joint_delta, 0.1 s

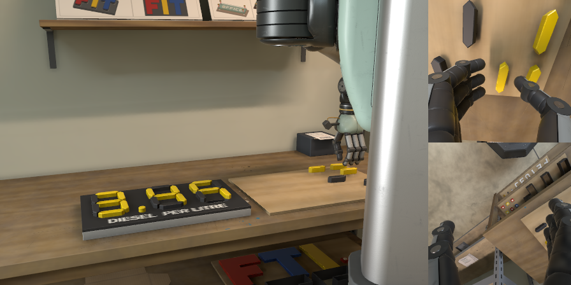R joints 129 36 -113 132 -70 24 94, 397 -146 276, 0 0 -100, 0 100 0, 126, tips 0 -75 145, 23 74 147, 0 74 147, -23 74 147. L joints 90 0 -124 40 -67 26 -9, 677 112 66, -2 1 -100, 81 59 -1, 41, tips 0 30 145, 23 -28 146, 0 -28 146, -23 -28 146. Torso joints 784. Base. Camera -683 144 425, 93 28 -23, 29 -96 -1

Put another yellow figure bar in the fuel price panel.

R499500500501501499501500 L477425386390550611461499t500500500i500500500r500499500 T501 B500500500
